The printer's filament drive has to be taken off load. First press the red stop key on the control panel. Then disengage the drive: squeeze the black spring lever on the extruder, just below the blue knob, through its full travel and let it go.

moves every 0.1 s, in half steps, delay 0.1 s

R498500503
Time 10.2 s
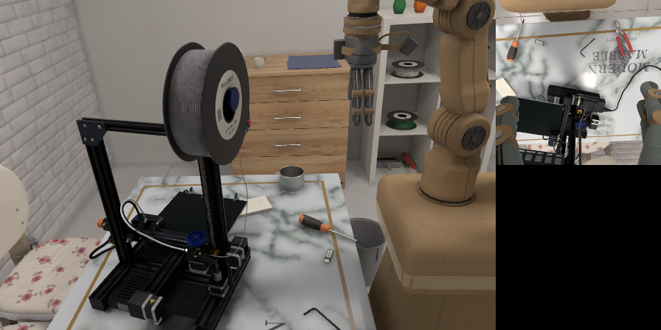C529 R546565420500600500492500400106t500437622i510562623m490562623e593531433

R492502507500500503500
R482508513500498510500
R467514525501496518500
R451520535502496527500
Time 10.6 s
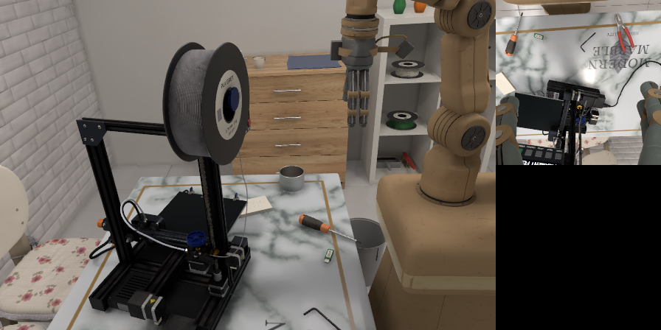C529 R543566421495600500493500400106t500437622i510562623m490562623e593531433

R442524541499496533500
R441526542500496536500
R441526542503496535500
R441526542503496535500
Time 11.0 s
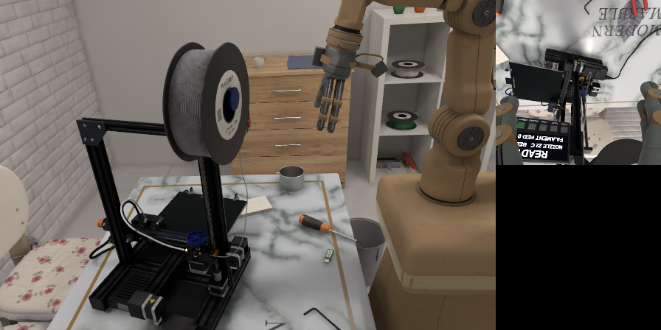C529 R531572430471596500496498400106t500437622i510562623m490562623e598530435

R441528542503494535500
R441528542503494535500
R443526539502496532500
R449524536500496528500
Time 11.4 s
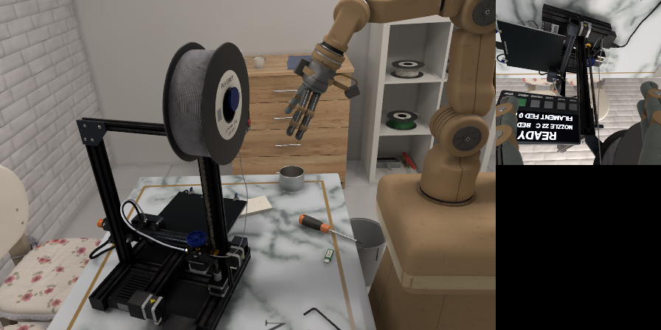C529 R517578438448585499501499400106t500437622i510562623m490562623e600530436

R461518530500496523500
R475512521502498517500
R487506513
hold
